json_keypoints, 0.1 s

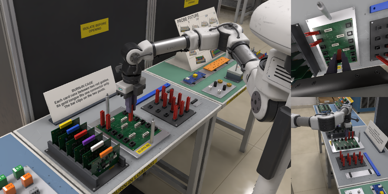R 680 188 108, -1 0 -100, 27 -96 0, 14. Base. Camera -121 686 737, 70 -49 -52, -55 -83 5
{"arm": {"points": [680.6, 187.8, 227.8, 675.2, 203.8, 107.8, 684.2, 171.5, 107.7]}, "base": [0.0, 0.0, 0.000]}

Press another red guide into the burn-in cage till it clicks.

{"arm": {"points": [678.9, 239.5, 226.0, 675.6, 249.5, 106.1, 681.0, 230.2, 106.0]}}
